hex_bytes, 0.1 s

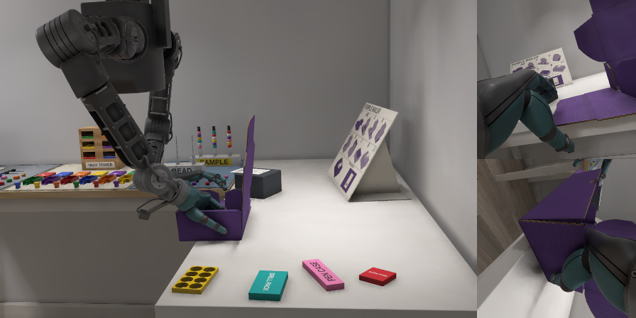R -58 395 1278, 73 65 -20, 17 11 98, 4, tips 12 38 123, 21 56 124, 5 57 124, -12 56 121. L -104 406 1657, 64 71 -29, -76 63 -15, 89, tips 15 5 124, 21 -99 125, 4 -98 126, -13 -99 122. Base. Camera 422, -1 17 99, 100 5 0

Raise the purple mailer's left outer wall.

800800800800800800FFF8008008008008008008008008008008008008237747FD8178117D1117800800800800800800800800800800800800800800800
